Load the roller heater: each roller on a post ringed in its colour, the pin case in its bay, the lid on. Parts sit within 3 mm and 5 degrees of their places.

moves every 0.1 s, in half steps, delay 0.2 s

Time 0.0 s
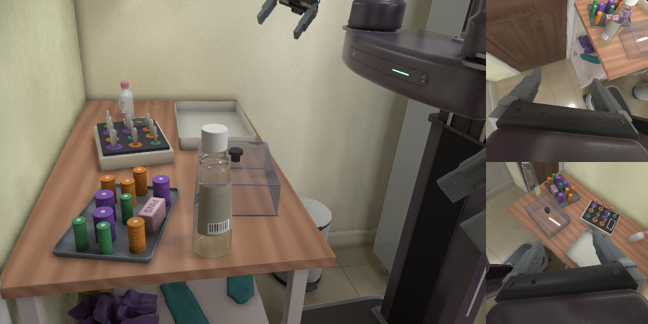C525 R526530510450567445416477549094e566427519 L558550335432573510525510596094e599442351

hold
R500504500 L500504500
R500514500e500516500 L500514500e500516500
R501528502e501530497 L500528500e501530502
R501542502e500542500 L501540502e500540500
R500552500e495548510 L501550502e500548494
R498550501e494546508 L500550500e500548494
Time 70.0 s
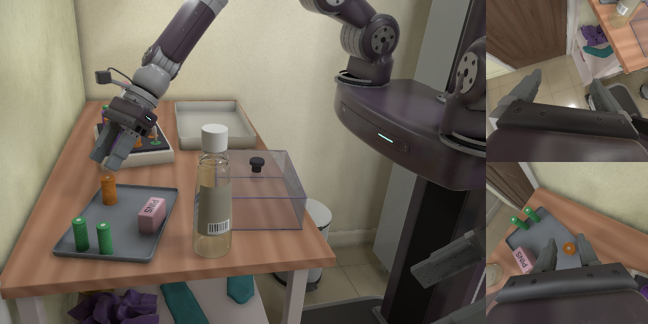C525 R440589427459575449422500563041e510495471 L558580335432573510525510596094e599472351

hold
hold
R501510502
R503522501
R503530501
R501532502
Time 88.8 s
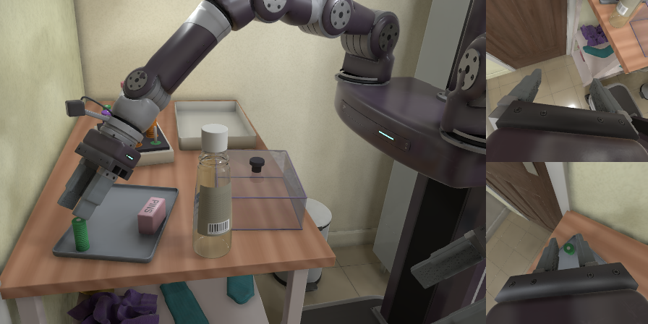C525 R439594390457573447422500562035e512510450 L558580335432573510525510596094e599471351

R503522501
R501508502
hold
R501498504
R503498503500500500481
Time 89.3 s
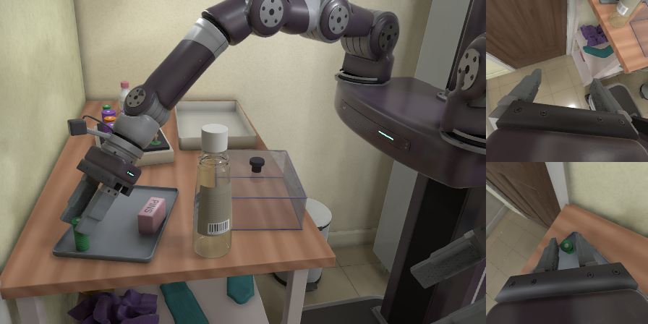C525 R439600390457573447422500562035e511515450 L558580335432573510525510596094e599471351

hold
hold
R501498502
R501494502500500500495
R503476503
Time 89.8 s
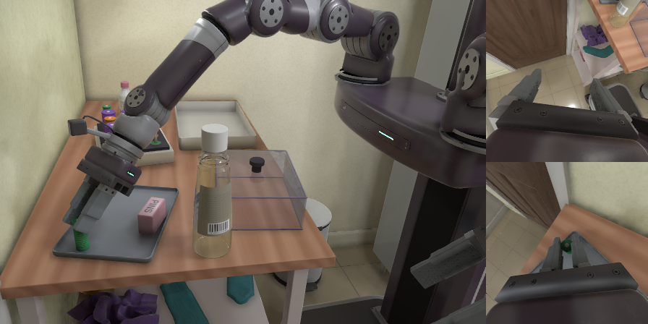C525 R439600390457573447422500562021e511514450 L558580335432573510525510596094e599471351

R503450503
R504420505500502500500
R506400511500504500500
R507394527500510500500
R509404550499514498500
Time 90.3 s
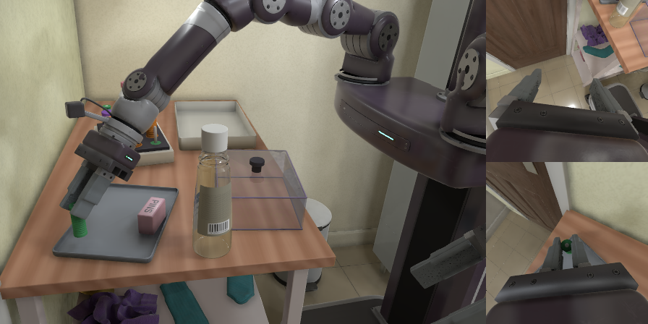C525 R439587390456573447423500563021e514502452 L558580335432573510525510596094e599471351

R511434579499516498500
R515464603500516500500
R517486615502516499500
R518498619502516499500
R518502619500516500500e516468552
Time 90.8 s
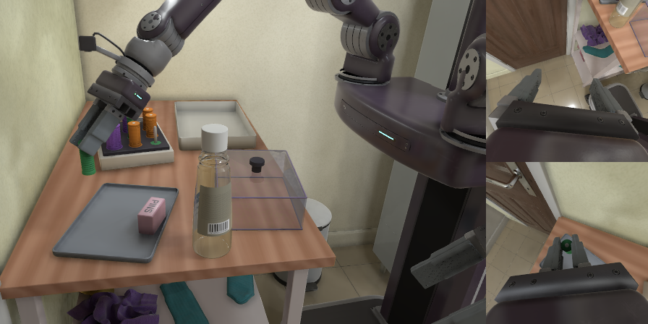C525 R441568408450572453431500573021e520482463 L558580335432573510525510596094e599471351

R518502619500516500500e514468552
R518502619502516499500e516476552 Le499500498
R518504617502516499500
R516502617502516499500
R516500619502516499500
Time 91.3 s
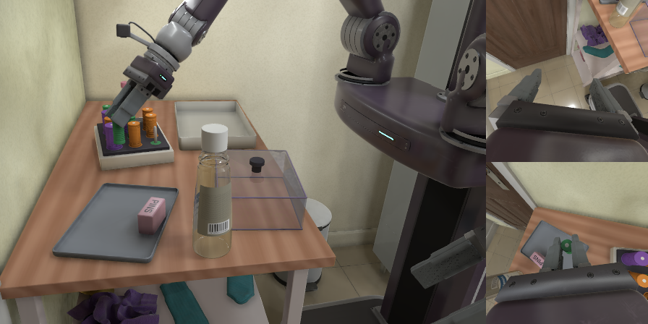C525 R446568439444573460443500582021e525474477 L558580335432573510525510596094e599471350

R516500619502516499500
R517502615500518500500
R515506609500516500500
R514508599502514499500
R510514571502510499500
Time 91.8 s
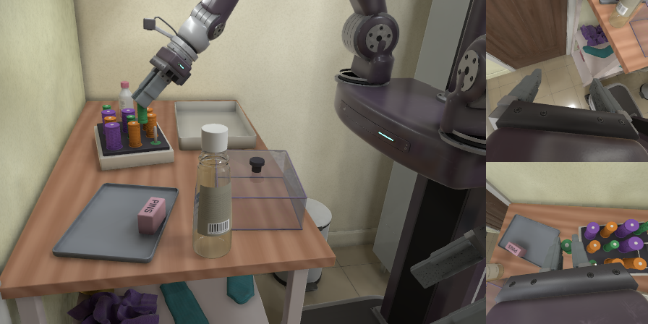C525 R450569469439573469455500589021e529471491 L558580335432573510525510596094e599471350

R506522542
R503520520
R503512508
R503508503
R501504502
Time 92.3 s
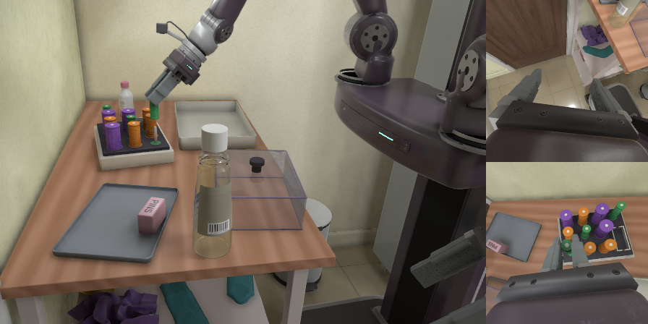C525 R452573482437573473460500592021e528473496 L558580335432573510525510596094e599471350

hold
hold
R503498501
hold
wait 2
R502508499
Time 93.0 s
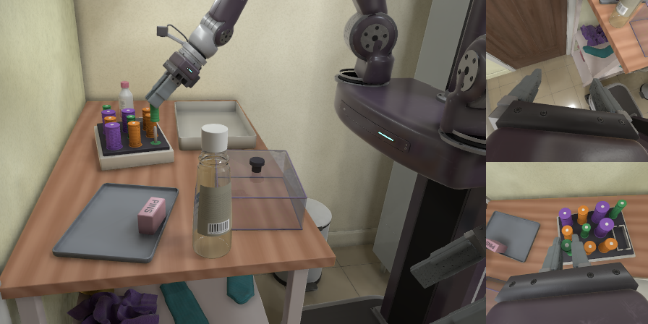C525 R452574483437573473460500592021e528474496 L558580335432573510525510596094e599471350

R502516499
R500520500498500501500
R501522502
R503532501
R501540502
R501540502
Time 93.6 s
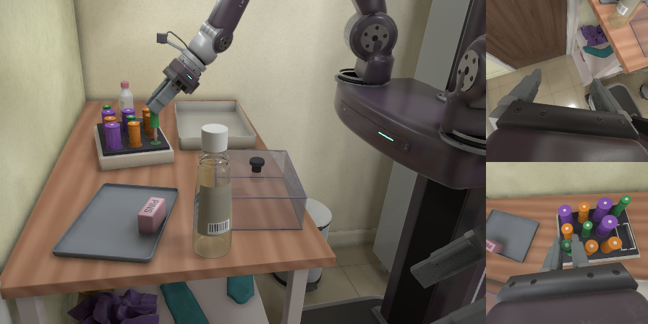C525 R452580482437573472460501592021e525479496 L558580335432573510525510596094e599471350

R501532502
R501522502
R503514501
R503508501
hold
